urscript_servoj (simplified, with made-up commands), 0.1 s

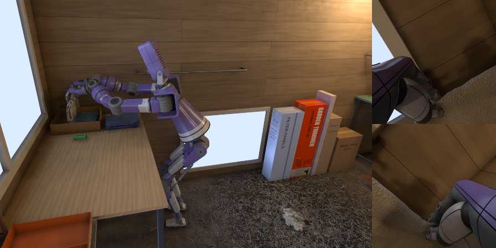R joints 108 18 -42 48 29 -45 9, 838 -204 238, 55 -10 -83, 83 17 53, 0, tips 14 37 125, 21 51 126, 4 52 126, -13 47 122. L joints 113 2 -64 56 11 -65 66, 786 -21 236, 54 -3 -84, -83 -17 -53, 1, tips 15 -35 125, 22 -52 126, 1 -50 127, -13 -47 121. Torso joints 369. Base. Camera -62 1725 837, 0 -92 -40, -100 -1 2
right: servoj([1.8918, 0.3213, -0.7286, 0.8420, 0.5041, -0.7780, 0.1591])
right: rq_move(255)
right: set_thumb([0.014, 0.037, 0.125])
right: set_index([0.021, 0.051, 0.126])
right: set_middle([0.004, 0.052, 0.126])
right: set_ring([-0.013, 0.047, 0.122])
left: servoj([1.9736, 0.0267, -1.1110, 0.9712, 0.1950, -1.1302, 1.1528])
left: rq_move(252)
left: set_thumb([0.015, -0.035, 0.125])
left: set_index([0.022, -0.052, 0.126])
left: set_middle([0.001, -0.050, 0.127])
left: set_ring([-0.013, -0.047, 0.121])
set_torso([0.369])
set_base([0.000, 0.000, 0.0000])

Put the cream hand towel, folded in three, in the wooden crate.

right: servoj([1.8559, 0.3236, -0.7283, 0.8506, 0.4975, -0.7526, 0.1618])
right: set_thumb([0.019, 0.073, 0.106])
right: set_index([0.019, 0.029, 0.115])
right: set_middle([0.005, 0.040, 0.119])
left: servoj([1.9357, 0.0350, -1.1160, 0.9829, 0.1657, -1.1172, 1.1802])
left: rq_move(255)
left: set_thumb([0.020, -0.071, 0.108])
left: set_index([0.018, -0.028, 0.114])
left: set_middle([0.005, -0.037, 0.119])
set_base([0.000, 0.000, 0.0001])
